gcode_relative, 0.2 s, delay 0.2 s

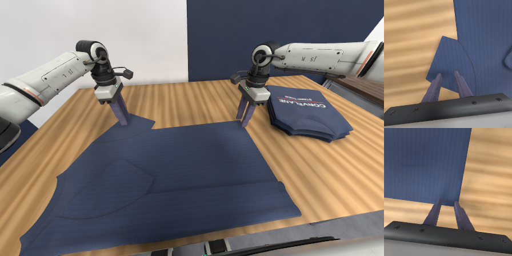R 535 -286 36, -1 0 -100, 100 0 -1, 40. L 616 221 37, -1 0 -100, -100 -1 1, 40. Base. Head -8 45. Camera 150 -11 409, 70 -10 -71, -14 -99 0

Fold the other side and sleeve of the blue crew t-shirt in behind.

T1 G91 G1 X2.5 Y0.0 Z-3.7
T2 G91 G1 X12.9 Y1.5 Z-4.9
